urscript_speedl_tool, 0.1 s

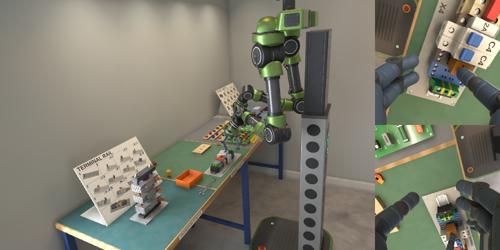R 292 597 1760, 0 100 0, 71 0 -71, 45, tips 0 -31 146, 12 31 147, -12 30 147. L 206 697 1597, -7 100 -4, -97 -6 24, 46, tips 0 33 145, 12 -31 147, -12 -30 146. Base. Camera 779, -3 31 95, 99 10 0

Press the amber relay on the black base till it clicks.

speedl(in_tool([0.000, 0.000, 0.000, 0.00, 0.00, 0.00]), a=5) # right
rq_move(164) # right
set_thumb([0.000, 0.000, 0.000]) # right
set_index([0.000, 0.000, 0.000]) # right
set_middle([0.000, 0.000, 0.000]) # right
speedl(in_tool([0.000, 0.000, 0.000, 0.00, 0.00, 0.00]), a=5) # left
rq_move(164) # left
set_thumb([0.000, 0.000, 0.000]) # left
set_index([0.000, 0.000, 0.000]) # left
set_middle([0.000, 0.000, 0.000]) # left
set_base([0.000, 0.000, 0.00])
